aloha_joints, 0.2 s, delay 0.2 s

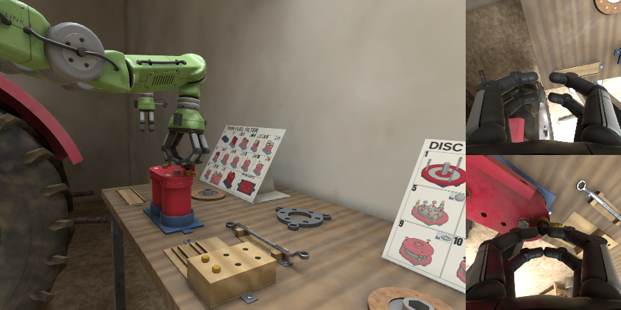R joints -21 -5 68 36 127 136 -154, 482 -53 975, -12 -7 -99, 55 -84 0, 12, tips 18 -15 131, 18 13 131, -18 7 131, -18 -7 131. L joints 30 16 51 41 52 -137 98, 529 458 1032, 0 0 -100, -24 -97 0, 15, tips 19 15 131, 18 -16 131, -18 -15 131, -18 16 131. Torso joints 837. Base. Camera 195 -734 1109, 54 83 -14, 84 -54 2
[0.527, 0.279, 0.887, 0.707, 0.908, -2.396, 1.712, 0.12, 0.019, 0.015, 0.131, 0.018, -0.016, 0.131, -0.018, -0.015, 0.131, -0.018, 0.016, 0.131, -0.362, -0.091, 1.189, 0.636, 2.215, 2.382, -2.695, 0.09, 0.018, -0.015, 0.131, 0.018, 0.013, 0.131, -0.018, 0.007, 0.131, -0.018, -0.007, 0.131, 0.837, 0.000, 0.000, 0.000]

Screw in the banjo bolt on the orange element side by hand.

[0.527, 0.279, 0.887, 0.707, 0.908, -2.396, 1.712, 0.12, 0.019, 0.016, 0.131, 0.018, -0.016, 0.131, -0.018, -0.015, 0.131, -0.018, 0.016, 0.131, -0.362, -0.087, 1.183, 0.638, 2.216, 2.385, -2.678, 0.00, 0.018, -0.008, 0.128, 0.018, 0.003, 0.125, -0.018, 0.000, 0.126, -0.018, 0.000, 0.126, 0.837, 0.000, 0.000, 0.000]
